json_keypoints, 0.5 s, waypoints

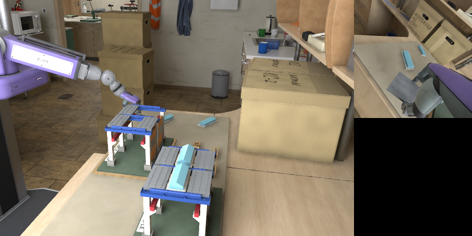R 566 272 80, 2 1 -100, 92 38 2, 28, tips 15 13 122, 15 79 123, 7 33 70, -8 29 65, -17 31 56. Base. Camera 1198 -1077 673, -26 89 -38, 96 29 2
{"arm": {"points": [563.5, 271.4, 199.7, 543.8, 263.2, 79.2, 588.3, 281.6, 80.3], "thumb": [15.0, 12.7, 122.2], "index": [15.0, 79.0, 123.2], "middle": [6.8, 32.7, 69.9], "ring": [-7.7, 28.9, 64.5], "little": [-16.6, 30.8, 56.5]}, "base": [0.0, 0.0, 0.000]}

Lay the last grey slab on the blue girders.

{"arm": {"points": [671.8, 185.7, 349.8, 658.9, 181.7, 229.5, 690.9, 190.0, 230.3], "thumb": [16.0, 27.7, 119.8], "index": [16.4, 63.2, 122.1], "middle": [6.8, 32.8, 69.8], "ring": [-7.9, 29.2, 63.4], "little": [-15.9, 30.7, 57.1]}}
